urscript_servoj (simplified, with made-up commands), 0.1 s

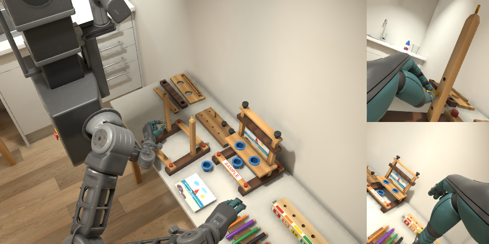R joints -50 26 81 120 111 -76 -50, 236 -562 372, 39 14 -91, 86 30 41, 96, tips 15 -12 123, 21 106 124, 4 106 125, -13 107 122. L joints -9 1 -51 81 -91 -104 163, 372 116 93, 88 32 -36, 15 -89 -42, 0, tips 15 -38 124, 16 -57 126, 7 -45 64, -10 -43 57. Torso joints 558. Base. Camera -114 -946 1366, 34 59 -73, 85 -53 -3
right: servoj([-0.8688, 0.4607, 1.4058, 2.1009, 1.9343, -1.3301, -0.8806])
right: rq_move(0)
right: set_thumb([0.015, -0.012, 0.123])
right: set_index([0.021, 0.106, 0.124])
right: set_middle([0.004, 0.106, 0.125])
right: set_ring([-0.013, 0.107, 0.122])
left: servoj([-0.1525, 0.0166, -0.8887, 1.4140, -1.5810, -1.8085, 2.8373])
left: rq_move(255)
left: set_thumb([0.015, -0.038, 0.124])
left: set_index([0.016, -0.057, 0.126])
left: set_middle([0.007, -0.045, 0.064])
left: set_ring([-0.010, -0.043, 0.057])
set_torso([0.558])
set_base([0.000, 0.000, 0.0000])

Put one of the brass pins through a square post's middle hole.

left: servoj([-0.1431, 0.0131, -0.8839, 1.4064, -1.5771, -1.8027, 2.8359])
left: set_thumb([0.016, -0.046, 0.122])
left: set_index([0.017, -0.050, 0.123])
set_base([0.000, 0.000, 0.0001])
